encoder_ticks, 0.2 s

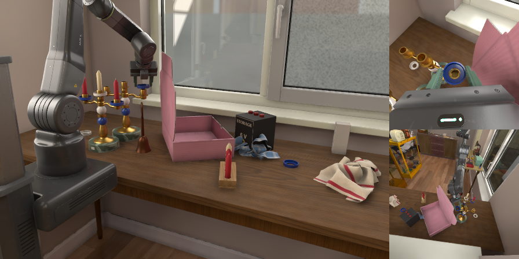R joints 0 23 93 40 37 116, 582 33 1119, 51 39 -77, 60 -80 0, 55. Torso joints 535. Base. Camera -624 -757 1373, 87 39 -31, 41 -91 2
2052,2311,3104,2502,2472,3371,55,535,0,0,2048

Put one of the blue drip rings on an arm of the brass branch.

2053,2316,3107,2509,2467,3362,45,535,0,0,2048
